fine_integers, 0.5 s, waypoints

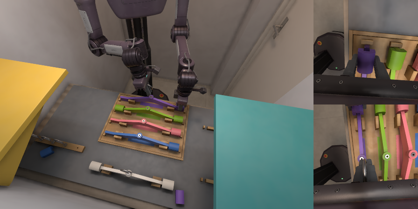R 414 -44 1026, 13 23 -96, 88 -47 1, 4. L 483 115 934, 0 1 -100, 89 -46 -1, 35. Base. Camera 853 -120 1595, -52 14 -84, 26 96 -1
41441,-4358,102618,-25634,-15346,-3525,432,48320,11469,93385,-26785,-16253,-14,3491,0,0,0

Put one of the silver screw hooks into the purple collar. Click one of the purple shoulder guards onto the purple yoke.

40780,-2676,101892,-25580,-15346,-3530,0,48324,11437,93389,-26734,-16354,-15,2499,-11,-44,5
